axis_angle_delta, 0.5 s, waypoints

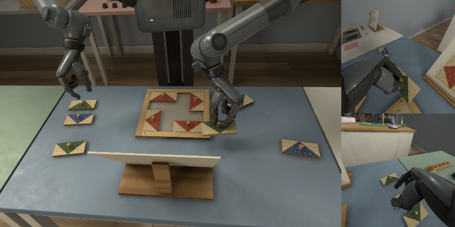R 465 -305 131, 30 36 -88, 63 -77 -10, 15, tips 17 24 124, 25 68 125, 6 44 74, -13 40 66. L 590 139 80, 37 -27 -89, -37 -92 13, 1, tips 16 -32 124, 24 -55 125, 6 -44 69, -13 -41 61. Camera 1103 20 620, -72 -4 -69, 1 100 -7

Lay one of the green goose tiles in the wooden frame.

right gripper: 1.5; thumb: 0.0 0.0 0.0; index: 0.0 0.1 0.0; middle: 0.0 0.0 -0.1; ring: 0.0 0.0 0.0
left position: -9.3 -7.4 -0.4; rotation: -0.03 0.45 -0.90 8.2; gripper: 0.0; thumb: 0.2 -0.6 -0.2; index: -0.1 0.6 -0.2; middle: 0.0 0.0 -0.1; ring: 0.0 0.0 -0.1
